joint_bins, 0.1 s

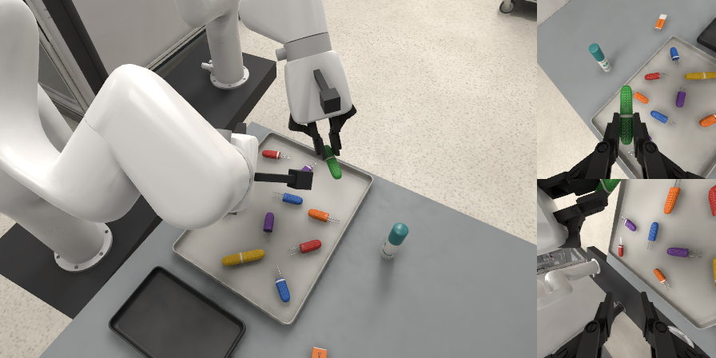R joints -27 -13 28 125 44 87 -29, 410 -160 1026, -24 61 -75, 21 -73 -66, 34. L joints 14 -1 25 131 12 13 -26, 505 -29 995, 45 -42 -79, -78 -61 -12, 17. Camera 613 -440 1465, -29 51 -81, 89 45 -3

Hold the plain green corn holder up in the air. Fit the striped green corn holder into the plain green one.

130 122 129 133 125 122 117 98 127 131 127 127 96 129 171 0
